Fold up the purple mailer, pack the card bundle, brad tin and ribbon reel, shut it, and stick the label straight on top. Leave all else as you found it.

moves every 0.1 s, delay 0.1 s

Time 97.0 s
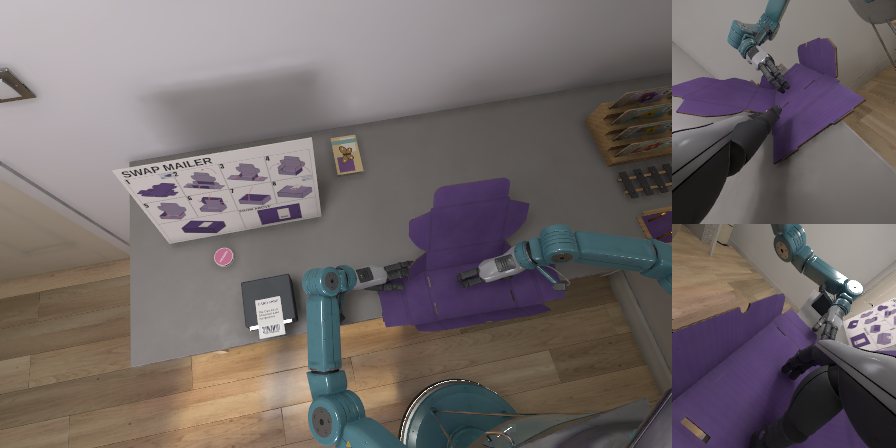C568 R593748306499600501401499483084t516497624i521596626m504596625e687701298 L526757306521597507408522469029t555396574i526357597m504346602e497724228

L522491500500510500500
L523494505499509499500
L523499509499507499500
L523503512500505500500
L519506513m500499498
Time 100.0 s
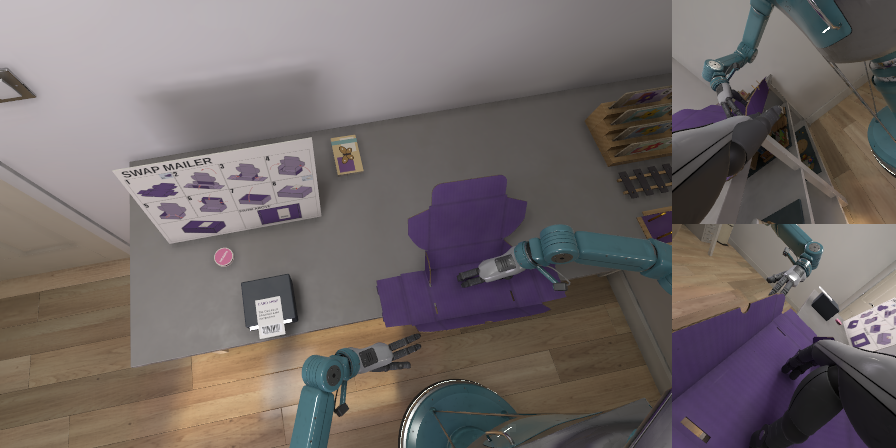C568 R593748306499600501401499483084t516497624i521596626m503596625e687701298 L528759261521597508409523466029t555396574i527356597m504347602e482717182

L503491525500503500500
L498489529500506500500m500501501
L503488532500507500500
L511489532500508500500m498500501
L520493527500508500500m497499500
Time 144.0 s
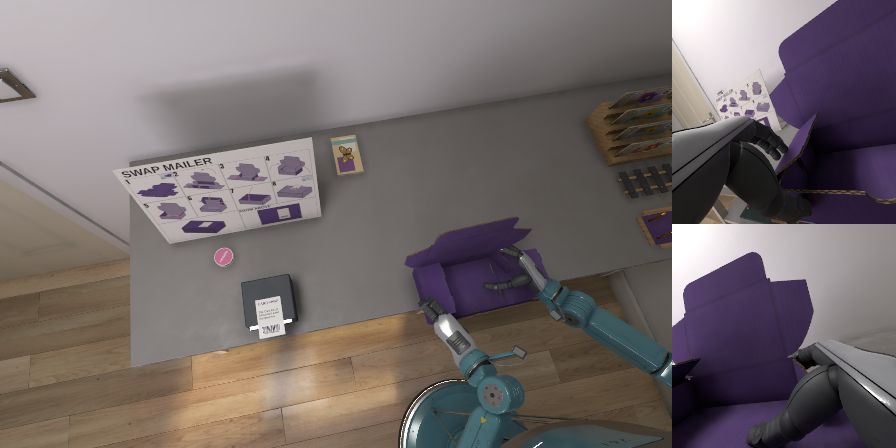C568 R597746314409540512498466594081t521499624i521595625m504595625e692722238 L559734283492586551569541440065t514493624i521414625m504414625e552729180

Rt475500497 L517500510495498507500e503499528
L516503510491500505500i500499500e501498529
L514504509490502503500t502494500i500502500m500502500e502498525
L512505508491503501500t502493500m500503500e504498517
Rt475500496 L508504506494503500500
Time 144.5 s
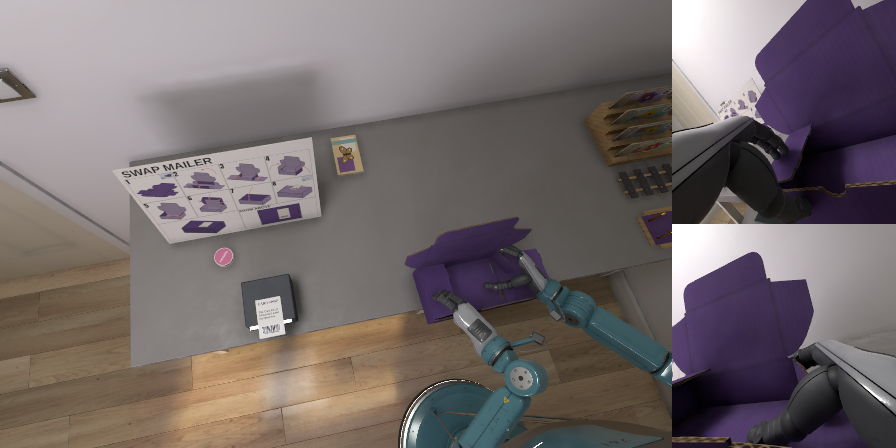C568 R597746314409540512498466594081t521499624i521595625m504595625e692722238 L567734287482589541565543437064t513492624i521414626m504413625e553728193

Rt474500496i500500501 Lt502494500i500503499m500504500
L501502502t503494500m500504500
Rt474501497i500499500 Li500503500m500505500
Lt503496500i501500500m500503500
L500502502t503498500i500499500
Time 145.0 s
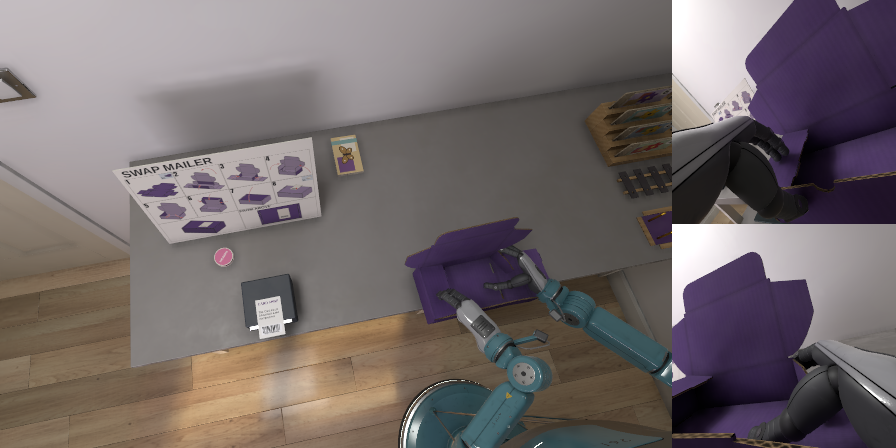C568 R597746314409540512498466594082t520499624i521596626m504595625e692722238 L569735288482591539563540434057t512489624i521418625m504416625e554728196

Li500498500
L500502502499500499500t503499500m500501500
Rt474501496 L502504504496501499500t503500501i500498500m500499500e500499507
Rt473501496 L504506506492502498500t503503501i500497500m500497500e498497513
L505509507488503497500t503504500i500496500m500496500e497496520
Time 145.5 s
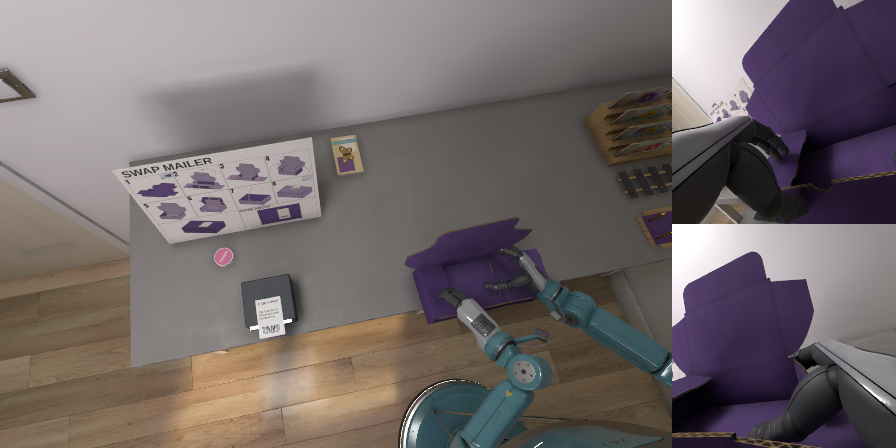C568 R597746314409540512498466594081t520500624i521595625m504595625e692722238 L570735288483592536563538432060t512491624i521416625m504416625e554728197

Rt472501496 L504511507485504496500t503503500m500497500e495494524
Ri501498501 L501511506484504495500m500498500e492494524
L496511505484503494500t503500500e488493521
Rt471501496 L491510503487504494500e483494515
L488509501490506494500e483497507
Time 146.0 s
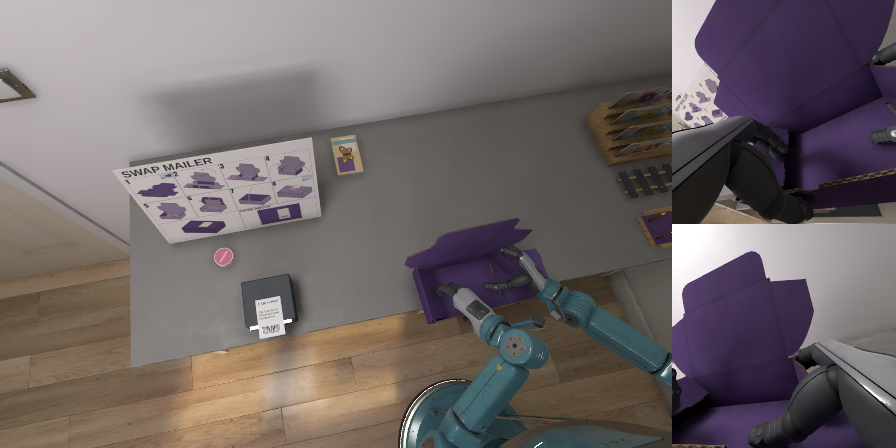C568 R597746314409540512498466594081t520499624i521595626m504595625e692722238 L571740290492599511560514421069t515496624i521413625m504413625e551725208

L488507500493506495500t501497500m500498501e487499501
Rt471501495i500499500 L490505501495504497500
Rt470501495 L493503501498502498500
Lt499497500
L498501502t499497501
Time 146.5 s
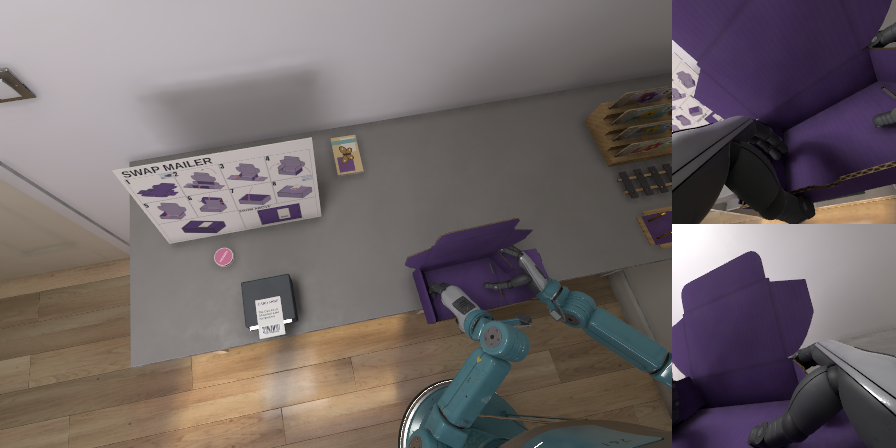C568 R597746314409540512498466594081t519499624i521595626m504595625e692722238 L567743289499600502554502416068t517496624i521413625m505413626e545724210

Rt470501495 Lt499497501m499498500
L498501502500500500500t499497501
L496502500501504501500t499496500m499497500
L493503498502509502500
Rt470500495 L492502497502514501500t500498500i500502500m499500500
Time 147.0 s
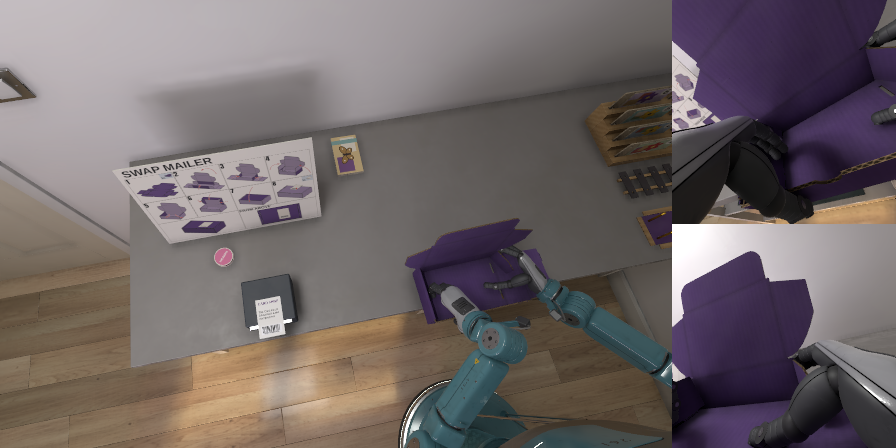C568 R597746314409540512498466594081t519499624i521595626m504595625e692722238 L566743288498600503550504414066t515494625i521413625m504413626e544724209

Ri501499499 L492501496501517501500t500496500i500505500m500503500e470498490
L492501495501519500500t500495500i500504500m500502500e467495491
L492501495500519500500t500503500i500498500m499499500e469494489
L493501494500519500500i500496500m499498500
Ri500501501 L493501495500519500500
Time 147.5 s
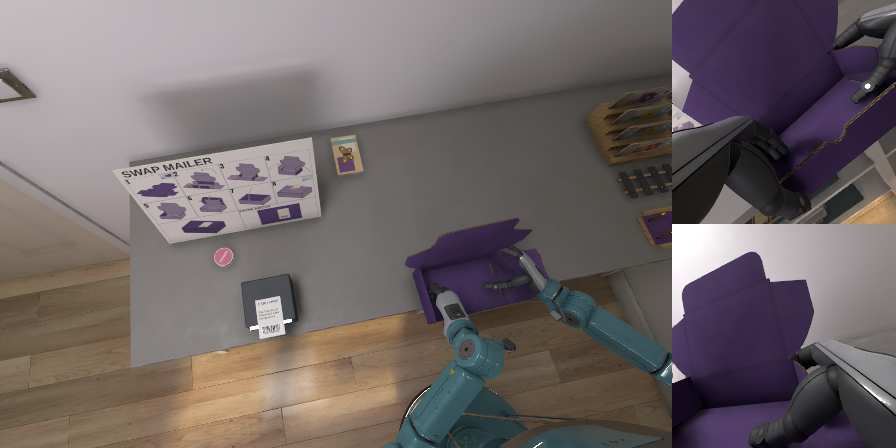C568 R597746314409540512498466594080t518499624i522594625m504595625e692722238 L563743286499600505519505402063t515491625i521415625m505413626e529722204

Rt471499495 L492501495500519500500
Ri499500501 L492501496500520500500
L492501496500520500500m499501499
L492501497499519500500m498502499
L493501499499519500500
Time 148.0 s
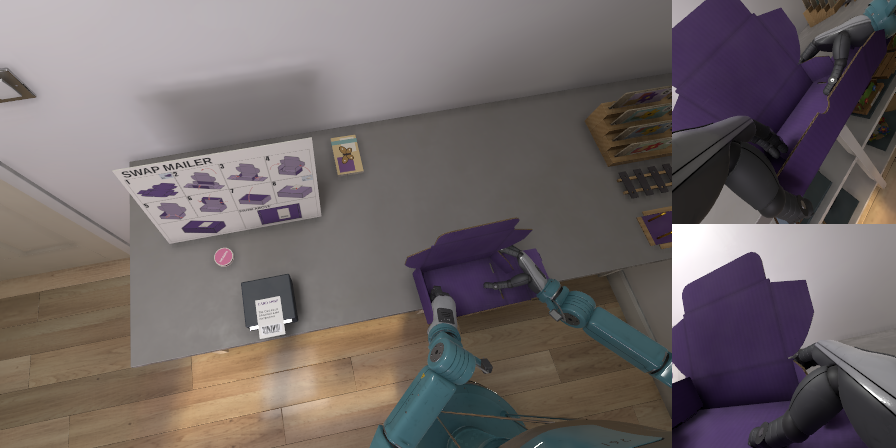C568 R597746314409540512498466594082t519499624i521596626m504595625e692722238 L559743283501600505483505402068t515494625i521413625m504409625e516718200

Rt472499495 L492500501498519500500m499504500
L492500502497519501500
Ri500498500 L492500504496519502500m500504500
L492499505496519502500m500504500
L492499505496518502500m500504500
